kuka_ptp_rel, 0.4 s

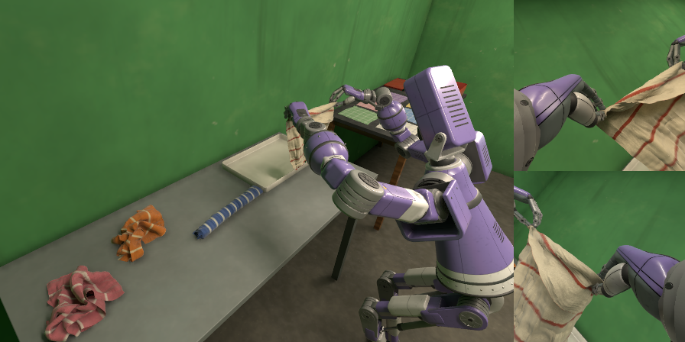R joints 87 42 -15 110 63 -57 7, 612 -164 1204, 64 42 -65, 54 35 76, 0, tips 14 37 125, 21 49 125, 4 48 126, -13 47 121. L joints 171 60 -127 110 29 -8 85, 610 146 1230, 66 -44 -61, -51 34 -79, 0, tips 15 -44 122, 22 -57 125, 4 -55 124, -12 -52 122. Torso joints 370. Base. Camera 20 1061 1702, 53 -64 -56, -75 -66 5

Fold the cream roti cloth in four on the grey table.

R: PTP_REL {A1 -0.54, A2 -0.51, A3 -3.67, A4 0.82, A5 -5.89, A6 -4.15, A7 4.61}
L: PTP_REL {A1 -0.09, A2 -2.13, A3 -0.06, A4 -1.47, A5 15.08, A6 -2.16, A7 -13.69}
